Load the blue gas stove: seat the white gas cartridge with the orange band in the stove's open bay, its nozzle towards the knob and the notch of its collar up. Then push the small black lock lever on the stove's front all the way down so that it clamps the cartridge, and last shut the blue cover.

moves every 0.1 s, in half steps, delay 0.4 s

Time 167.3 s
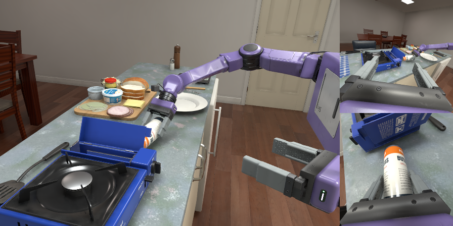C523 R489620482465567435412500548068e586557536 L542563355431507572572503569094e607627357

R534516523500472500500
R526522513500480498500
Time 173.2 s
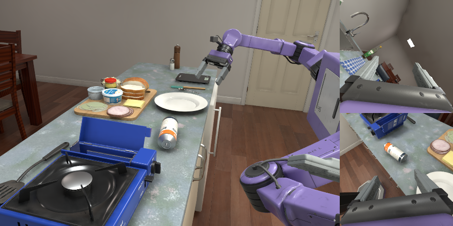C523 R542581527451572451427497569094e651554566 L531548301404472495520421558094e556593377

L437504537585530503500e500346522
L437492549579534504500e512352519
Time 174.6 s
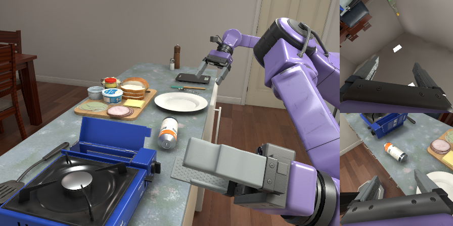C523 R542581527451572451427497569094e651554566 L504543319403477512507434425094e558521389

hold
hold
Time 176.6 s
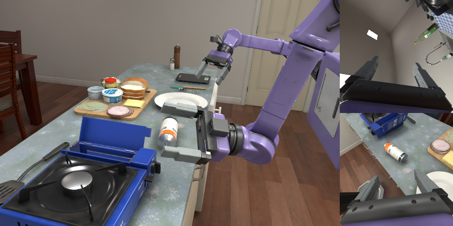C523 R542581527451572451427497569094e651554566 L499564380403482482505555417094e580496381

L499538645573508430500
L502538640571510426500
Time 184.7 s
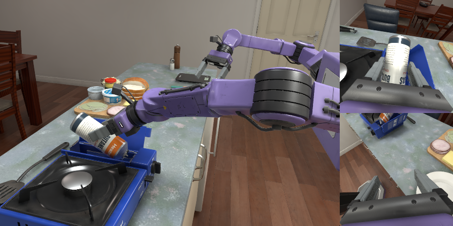C523 R542581527451572451427497569094e651554566 L451597435419553525529500596064e549539362

L512522497497500488500
L508520499494500484500
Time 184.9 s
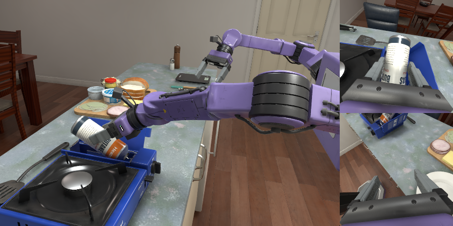C523 R542581527451572451427497569094e651554566 L452601435419553525529500596064e549541363

L502516500494498481500
L498514500494498479500
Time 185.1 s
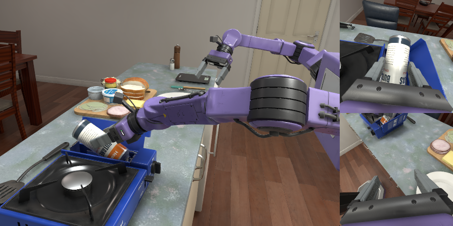C523 R542581527451572451427497569094e651554566 L452603435419553525530500595064e548543363

L496512500494498479500
L496510498494498479500
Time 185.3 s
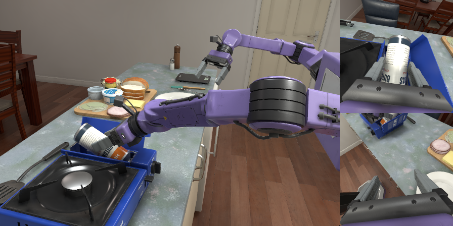C523 R542581527451572451427497569094e651554566 L453606435421556525530500595064e548543363

L498506500
hold
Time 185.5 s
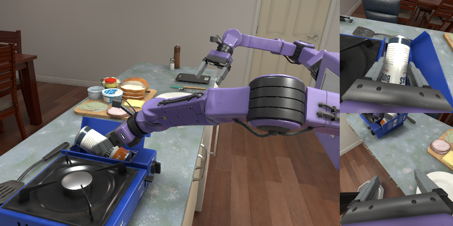C523 R542581527451572451427497569094e651554566 L453608435424560524530500595064e548543365

hold
hold
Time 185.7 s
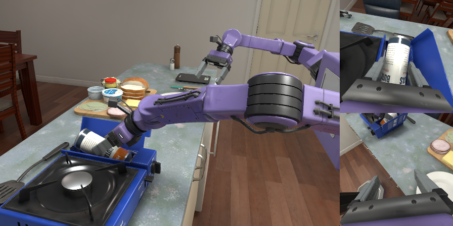C523 R542581527451572451427497569094e651554566 L453609435428566522529500596064e548543367

hold
L500504500497500492500
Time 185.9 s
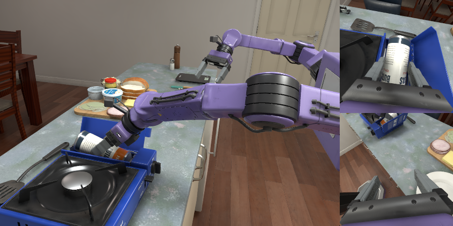C523 R542581527451572451427497569094e651554566 L453610435431570521529500596064e548543369

L498510500496498484500
L496514500494498477500
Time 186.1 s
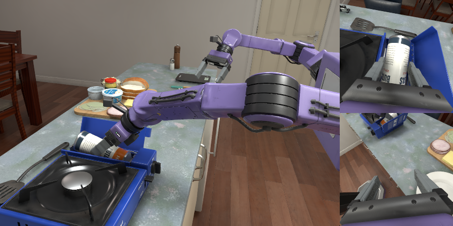C523 R542581527451572451427497569094e651554566 L452610435432570520529500596064e548543369

L494516501493498475500
L496514500494498477500
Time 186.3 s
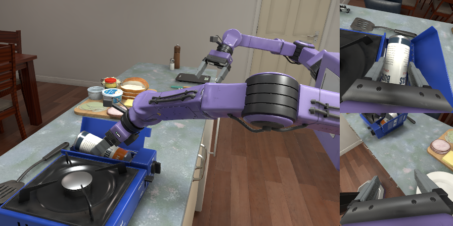C523 R542581527451572451427497569094e651554566 L452610435432570520529500596064e548543369

L496512500494498477500
L496512500494498479500
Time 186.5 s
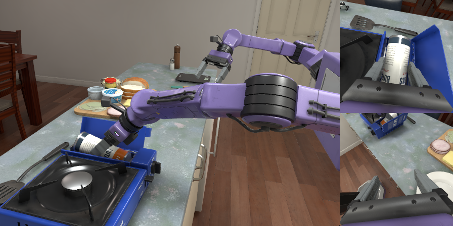C523 R542581527451572451427497569094e651554566 L452611435434573519528500596064e547544370

L498512502494500479500
L500508502496500484500
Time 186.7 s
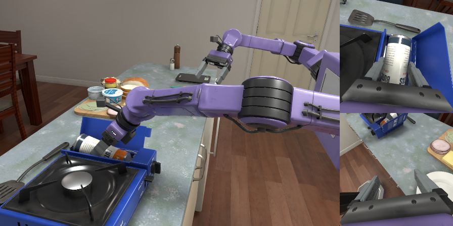C523 R542581527451572451427497569094e651554566 L452612435441579517528500596064e547546373

L500506502499500490510
L500504500500500496504
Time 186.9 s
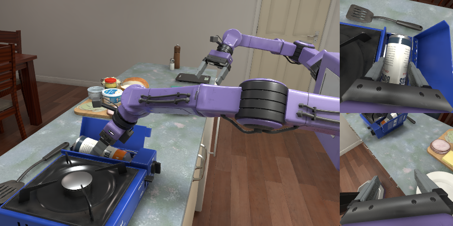C523 R542581527451572451427497569094e651554566 L451613435446583515527500596064e547548376

hold
hold
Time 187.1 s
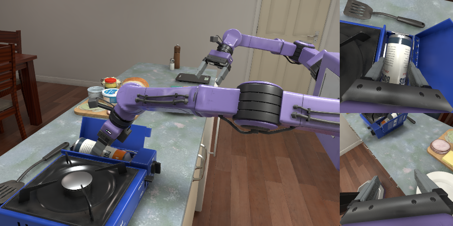C523 R542581527451572451427497569094e651554566 L451614435451586514527500596064e547551381

hold
hold
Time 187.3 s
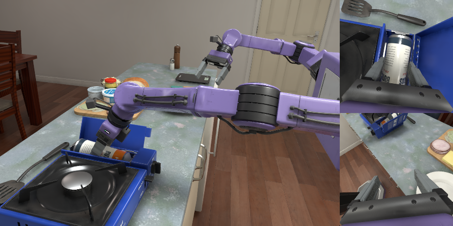C523 R542581527451572451427497569094e651554566 L451615435454588513527500596068e547552383

hold
L500478498500500502500
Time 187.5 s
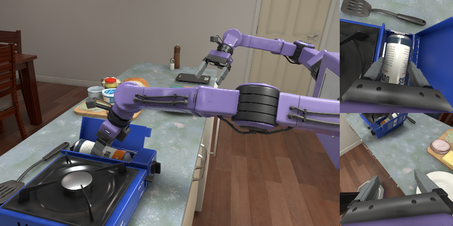C523 R542581527451572451427497569094e651554566 L451615435454588513527500596068e547553384

L498454498500500504500
L490440499504498516500
L484444500507496529500
L482458502510496535500
L482472504509498531500
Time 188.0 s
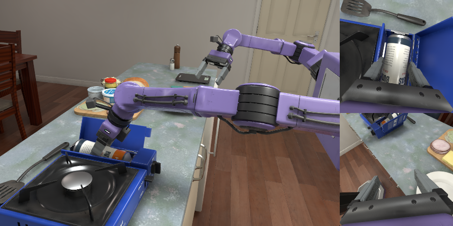C523 R542581527451572451427497569094e651554566 L451615435454588513527500596067e547552384

L488484503506500521500
R498500500
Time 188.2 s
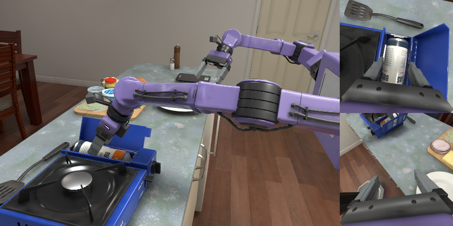C523 R542581527451572451427497569094e651554566 L451610435451586514527500596068e547549382

hold
L500498500500500502460
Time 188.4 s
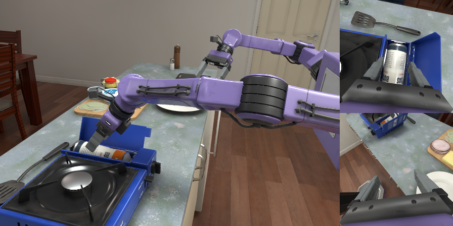C523 R542581527451572451427497569094e651554566 L449606435443581515525500597068e547546378

L500500500500500500460
L500500500500500500460
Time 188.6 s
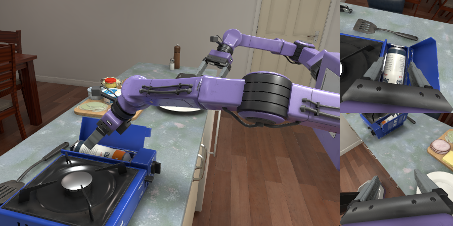C523 R542581527451572451427497569094e651554566 L448604435437576516525500597068e547545376

L500500500500500500472
hold
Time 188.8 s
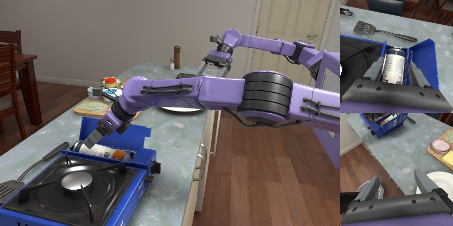C523 R542581527451572451427497569094e651554566 L448604436435574517525500597068e547544375

hold
L500502500
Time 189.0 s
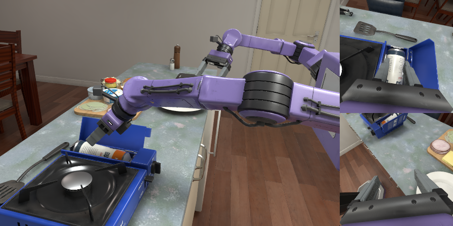C523 R542581527451572451427497569094e651554566 L448604435435574517525500597028e547544375

L502510500
L502522500
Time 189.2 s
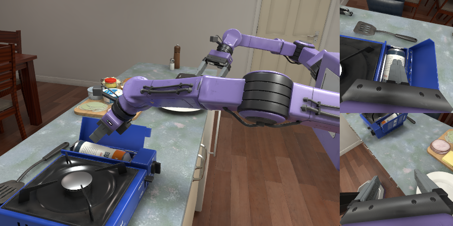C523 R542581527451572451427497569094e651554566 L448604436435574517525500597000e547544375

L504530500
L504532498
L502524500
